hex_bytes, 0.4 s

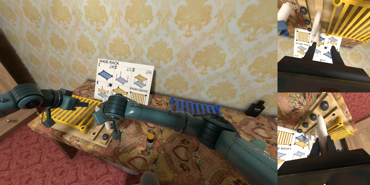R -154 395 344, -42 76 49, -77 -1 -64, 22. L -272 361 394, 27 72 64, -92 0 39, 46. Base. Camera 563, 0 60 80, 100 0 0

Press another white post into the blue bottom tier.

9AE3E56319447F996DFFF8B662092080080080094A800800800
